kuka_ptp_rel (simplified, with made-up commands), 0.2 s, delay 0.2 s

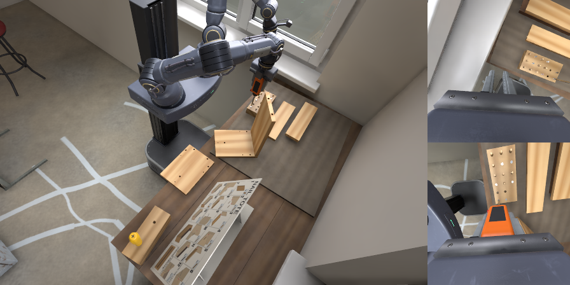R joints -22 56 43 84 -47 77 -12, 383 134 206, 0 0 -100, 100 1 0, 42. L joints 27 -12 -3 130 -24 34 4, 310 386 215, 32 12 -94, 34 -94 0, 18. Torso joints 588. Base. Camera 653 -681 970, -26 47 -84, 79 60 9

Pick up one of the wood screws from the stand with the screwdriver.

R: PTP_REL {A1 -0.09, A2 0.20, A3 -0.09, A4 -0.19, A5 -0.06, A6 -0.03, A7 -0.03}
R: GRIP(32.1)
L: PTP_REL {A1 0.00, A2 0.07, A3 0.03, A4 -0.06, A5 -0.02, A6 0.01, A7 0.05}
